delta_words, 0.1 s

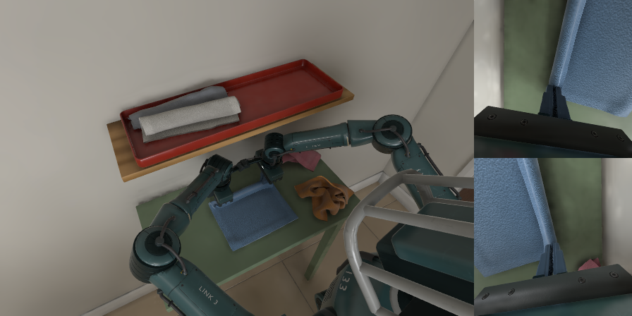R 88 789 600, -8 99 15, -44 -17 88, 4. L -71 790 519, -8 98 16, 44 17 -88, 4. Base. Camera 836, -1 75 67, 100 1 0

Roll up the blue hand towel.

R right 3 near 3 tipaway 3 tipleft 2 open 1 L near 4 tipaway 2 tipleft 2 open 1
